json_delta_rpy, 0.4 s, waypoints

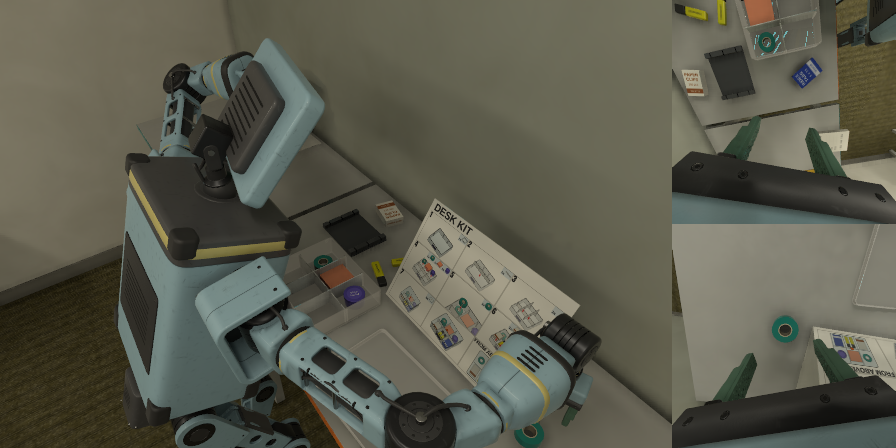R 447 -583 120, 1 1 -100, -38 93 1, 79. L 330 257 323, -1 0 -100, -91 42 1, 63. Base. Camera -100 -811 1012, 37 67 -65, 85 -53 -6

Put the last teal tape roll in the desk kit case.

{"right": {"position": {"x": -2.5, "y": 2.7, "z": -101.8}, "rotation": {"roll": -0.3, "pitch": 0.4, "yaw": -0.5}}, "left": {"position": {"x": 0.0, "y": -0.1, "z": -0.1}}, "base": {"forward": -0.1, "left": 0.0, "turn_left": 0.0}}
